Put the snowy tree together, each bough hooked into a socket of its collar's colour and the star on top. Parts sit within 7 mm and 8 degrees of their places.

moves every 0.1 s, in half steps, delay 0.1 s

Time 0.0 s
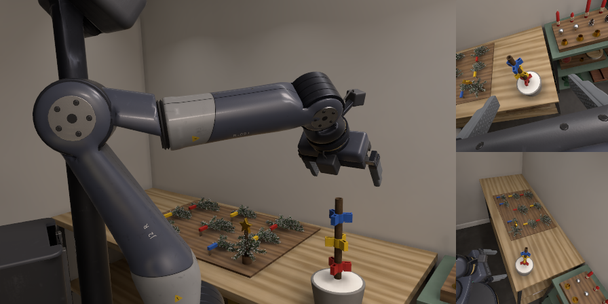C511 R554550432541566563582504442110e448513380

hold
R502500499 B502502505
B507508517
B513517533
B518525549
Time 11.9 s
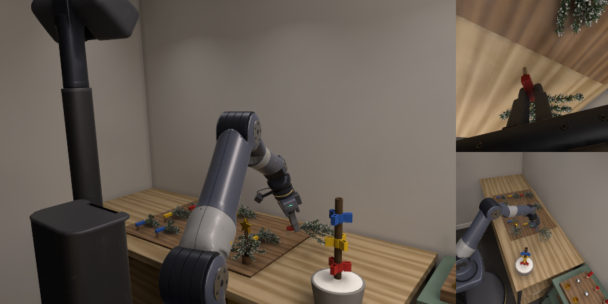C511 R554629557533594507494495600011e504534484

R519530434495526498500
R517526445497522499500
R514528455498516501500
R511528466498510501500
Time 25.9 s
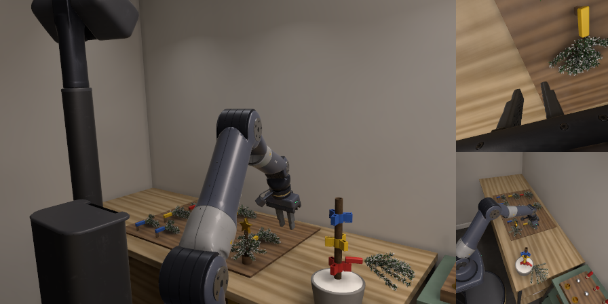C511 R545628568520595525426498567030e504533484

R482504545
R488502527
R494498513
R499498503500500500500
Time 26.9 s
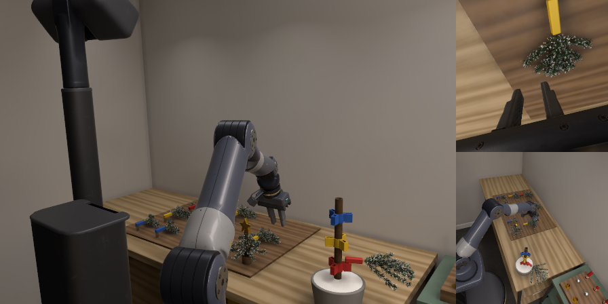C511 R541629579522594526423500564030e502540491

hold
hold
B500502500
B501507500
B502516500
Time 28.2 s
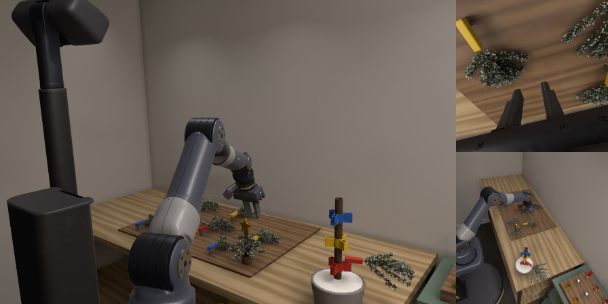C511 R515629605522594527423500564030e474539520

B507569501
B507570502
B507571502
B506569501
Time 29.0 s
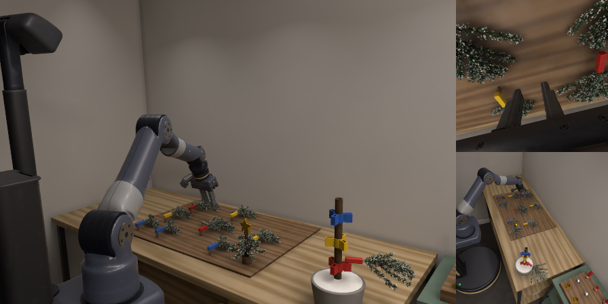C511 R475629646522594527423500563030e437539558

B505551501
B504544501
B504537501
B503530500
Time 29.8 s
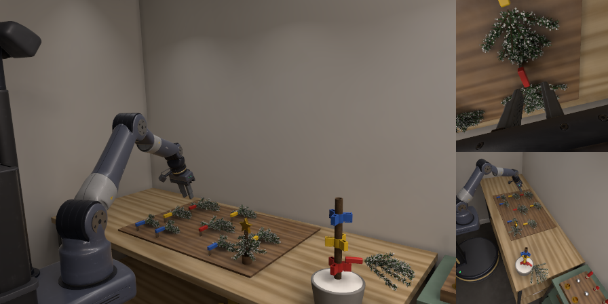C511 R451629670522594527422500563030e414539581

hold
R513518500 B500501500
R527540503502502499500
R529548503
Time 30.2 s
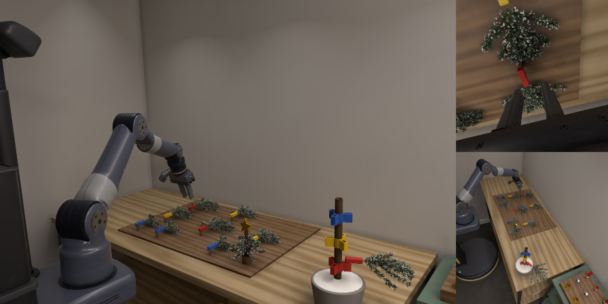C511 R453632670522594527423500563030e415542583

R522542501
R513534502
R507526502
R504514499
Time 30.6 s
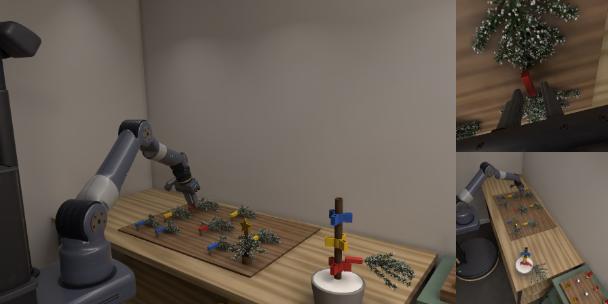C511 R457641672522594527423500564030e418547586

hold
hold
R499498498499500498470
hold
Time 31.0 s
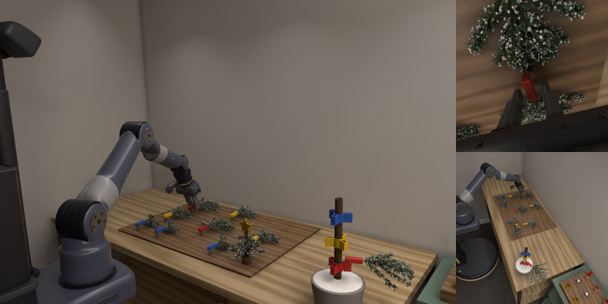C511 R458642672522594527423500564030e418547586

hold
hold
hold
hold
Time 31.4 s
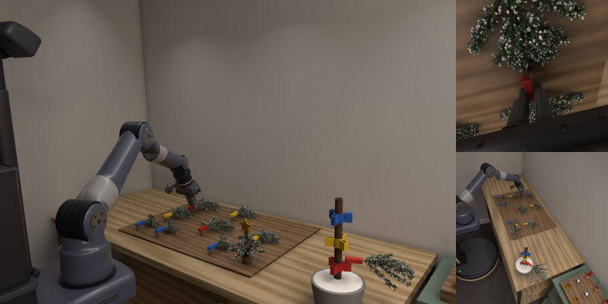C511 R457642672523594527423501564011e418547586

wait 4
R501494497
R501482497
R499464498
R499442498
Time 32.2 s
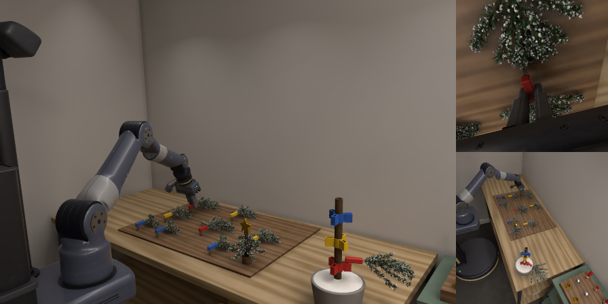C511 R458640672523594527423500564011e417547586

R499430498
R501436497
R501450497
R501472497
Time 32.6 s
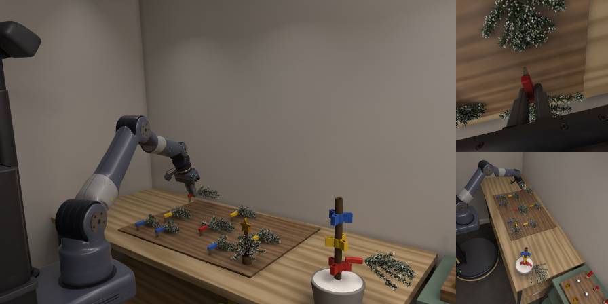C511 R457627672523594527423500564011e416542583

hold
hold
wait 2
R514500474
R529502449
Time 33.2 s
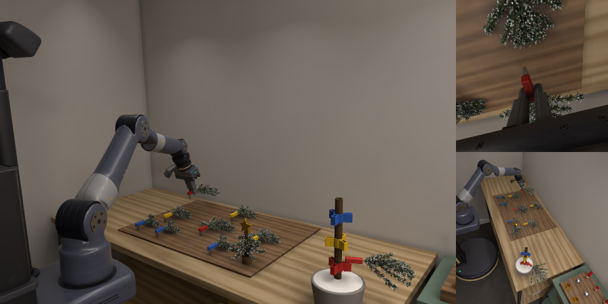C511 R458625671523594527423500564011e416541582

R547502428503500501500
R555504417
R565502407
R563498410502500499500
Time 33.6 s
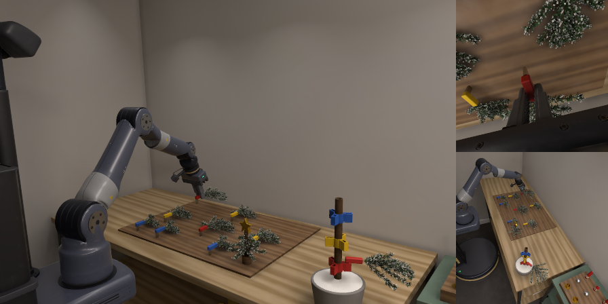C511 R468626656522593528423499564011e420534574

R568494410504500499500
R568492410503500497500
R569490412502502495500
R569486412501502496500
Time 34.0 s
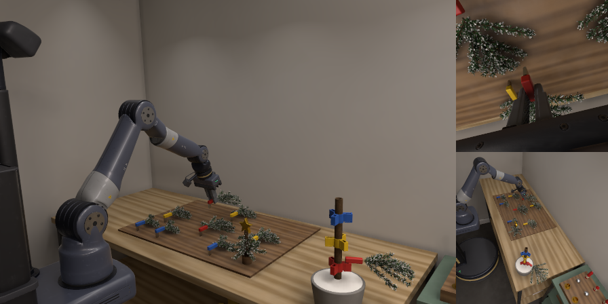C511 R485625634524592530423499564011e426526560

R570484411500500494500
R569484414499500492500
R569486412497502492500
R569484412495502493500
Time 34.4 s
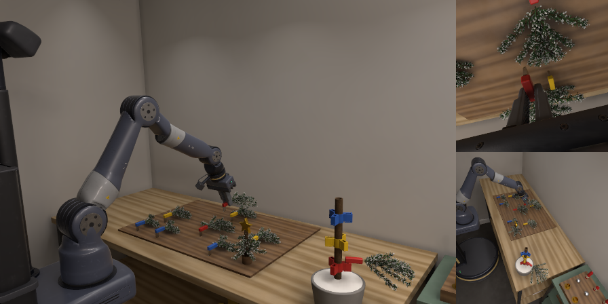C511 R500622615529591529423504564011e430523551

R568484410495502493500
R566486411494502494500
R567488408494504494500
R565492407494502496500
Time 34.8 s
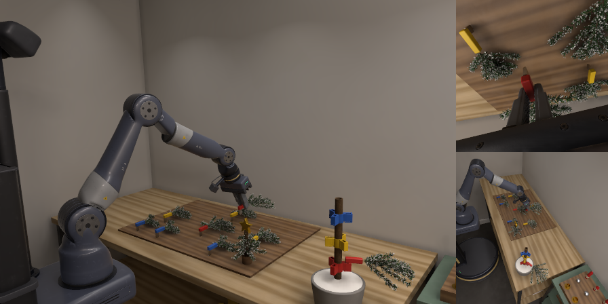C511 R513620598533591526424509565011e433522544

R561496404496502499500
R559500403496502501500
R554504402497500503500
R551510404498500505500
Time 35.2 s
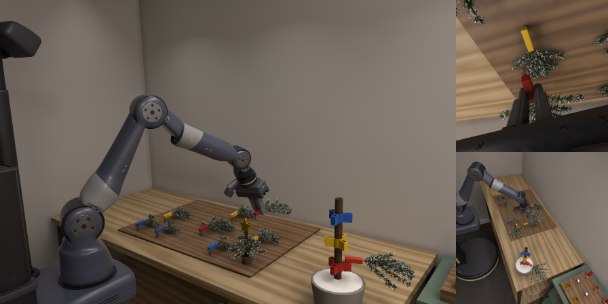C511 R528620575533592522425511565011e441524535

R546516403500500506500
R542522402503498508500
R537528402503498509500
R532534406503498509500
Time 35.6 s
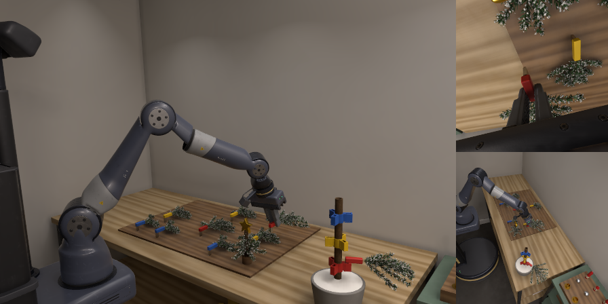C511 R538624554526593524424505565011e450529526

R527536414505500507500
R523536420504500505500
R519536428
R513538436503500501500
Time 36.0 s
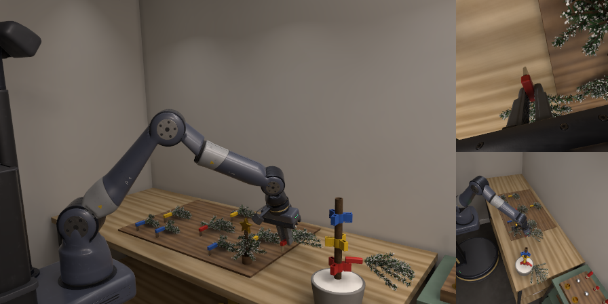C511 R543632538522594526423500564011e456533520

R510534445
R509532452
R506532462
R503532471
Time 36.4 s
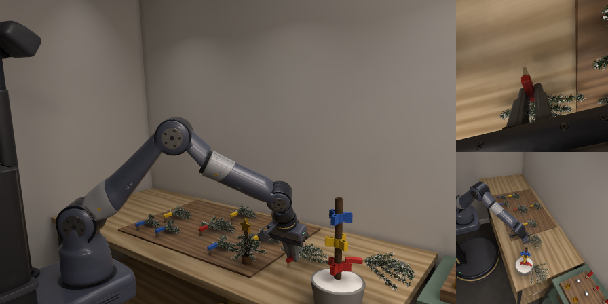C511 R545640526522594527423499564011e462540512

R501530485
R499528496
R498522501
R496524501
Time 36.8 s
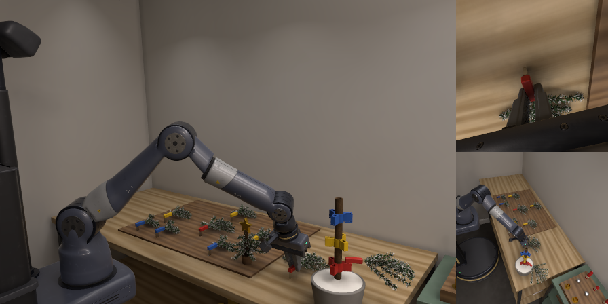C511 R546645524523594527423500564011e463542511

hold
hold
R496516499501500502519
R495506498
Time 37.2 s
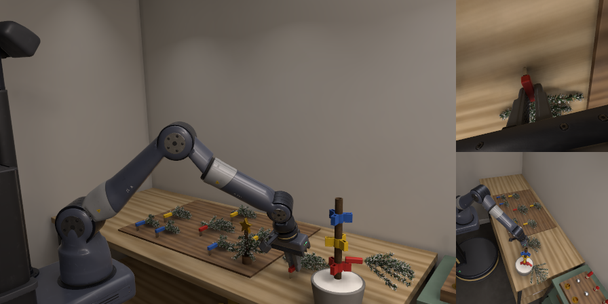C511 R546645523523593527423501564013e463542511

R497500497500500500500
hold
R497494499495500504500
R497492499491500510500
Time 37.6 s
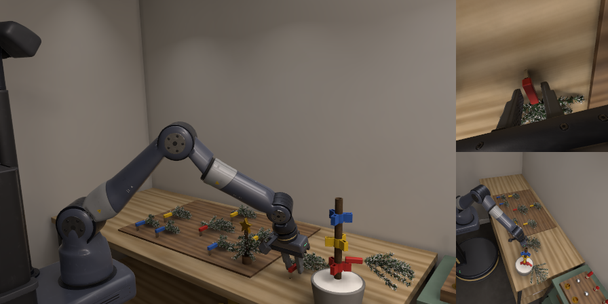C511 R546645523522594526423500564030e463542511

R497490499486500514500
R497488499480500516500
R497488499478500516500
R497490499479500518500
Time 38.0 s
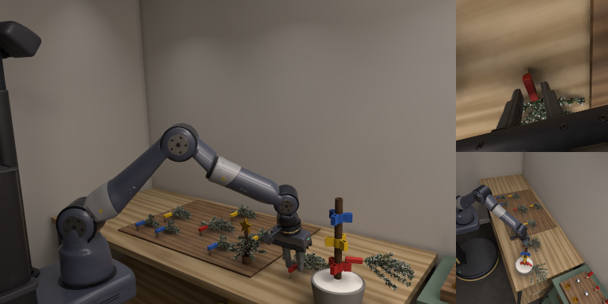C511 R545643523511599513423500564030e465544515

R498490501479500518500
R501488502479500518500
R501488504479500518500
R501490504479498518500
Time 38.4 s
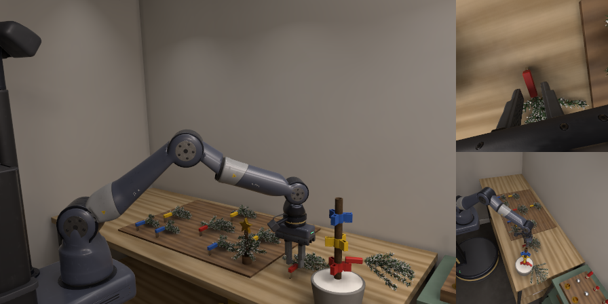C511 R546641523498600498424500565030e469550520

R502490506479498518500
R505492507479500518500
R505494507482500515500
R503494508485500512500
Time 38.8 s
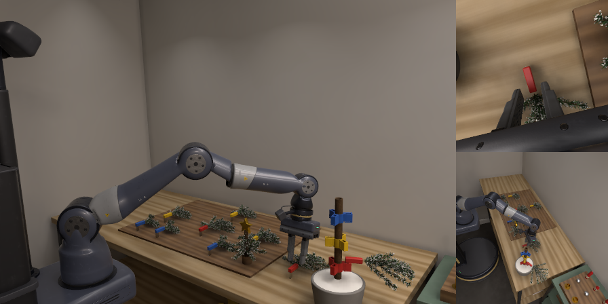C511 R547639524486598484423499564030e473559524

R502494506490500508500
R501496502494500506500
R498498501497500503500
R498498501
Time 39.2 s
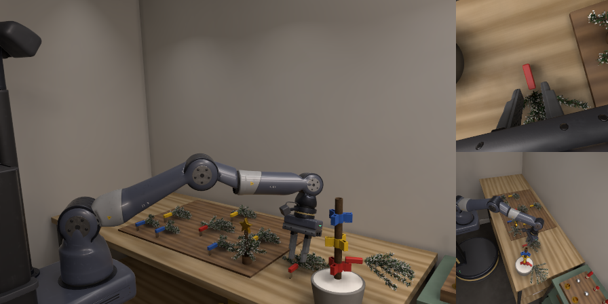C511 R547639525480595477423499564030e476568527

hold
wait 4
R498500501
hold
hold
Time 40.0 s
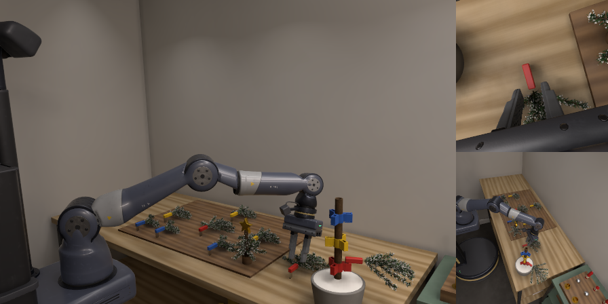C511 R547639525480595477423499564030e476568527

hold
R495496498496500501500
R494494496491500505500
R494500494488500508500
R493506492488500508500
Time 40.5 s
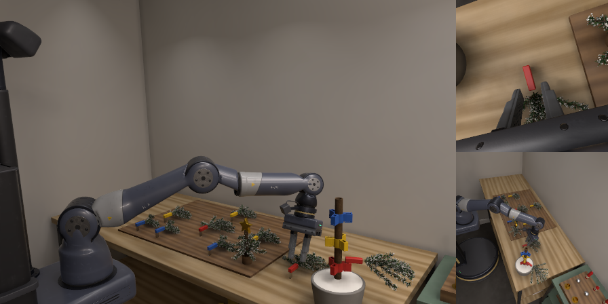C511 R547638525478594473423500564030e477570528

R491512493491500505500
R491514493492500503500
R493518492496500501500
R494518494
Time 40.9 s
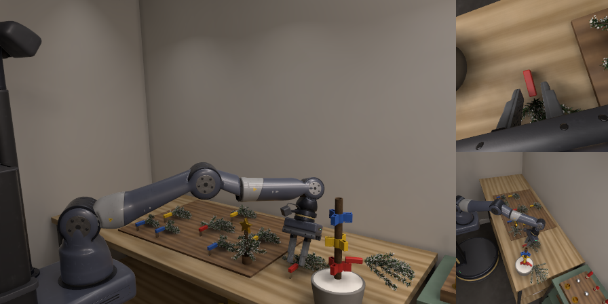C511 R545642523474591467423501564030e478575529

R494514494
R497508497
R497504499
hold
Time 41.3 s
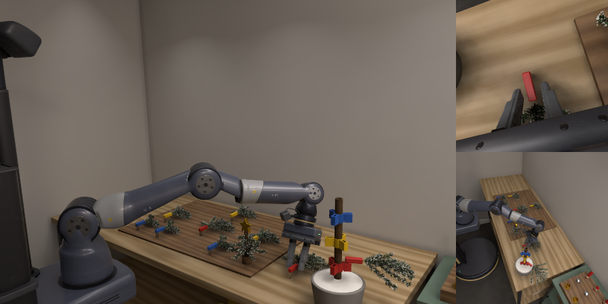C511 R545645523474591467423501564030e478575529

R497498499
R497498499500500500470
hold
hold
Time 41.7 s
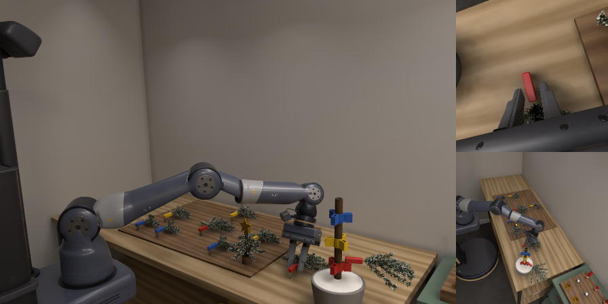C511 R545645523474591467423501564018e478575529

hold
hold
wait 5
R497494499
R497482499
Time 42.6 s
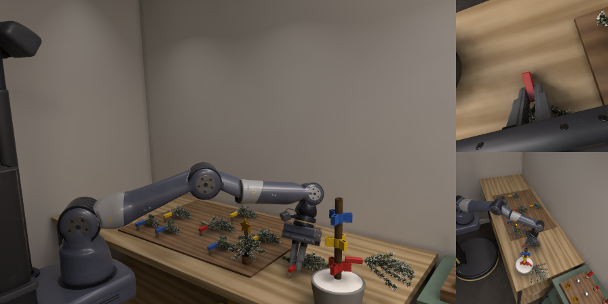C511 R545645523474591467423501564011e478575529

R496470499500502500500
R488468496500512500500
R482472491502520499500
R475472490501528497500
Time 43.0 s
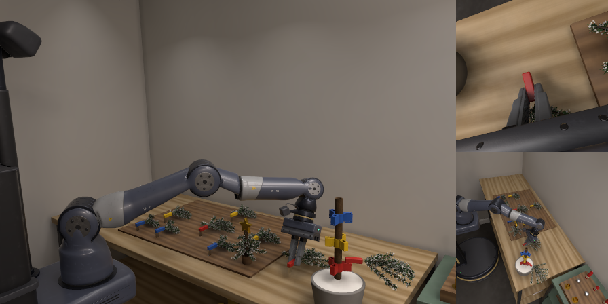C511 R544640522473591468426501567011e477572528

R473472490501534497500
R473472490502538495500
R474474488504536492500
R477474489504534492500
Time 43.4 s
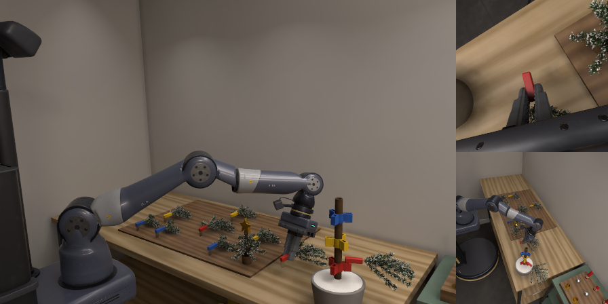C511 R538634520468592478447502585011e474561524

R479474488504532492500
R481480490502526493500
R487484492502518495500
R492492496501510497500
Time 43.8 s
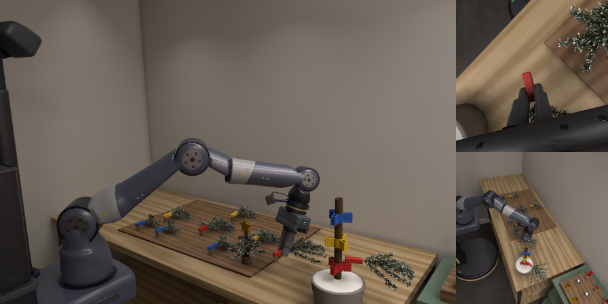C511 R534630518469594487466502594011e470553520

hold
hold
hold
R493492498500514500500
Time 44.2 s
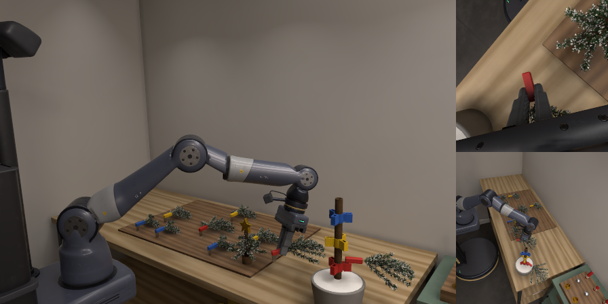C511 R534629517469594488469502595011e470552520

R485486495499528498500
R478480493501542496500
R476474492502550493500
R478470485503554490500
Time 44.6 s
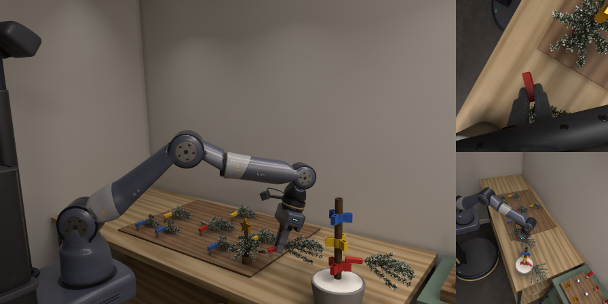C511 R531626516469595495493502600011e468549518

R477468478504554486500
R477464472503556484500
R479460465503554484500
R483460457501554485500
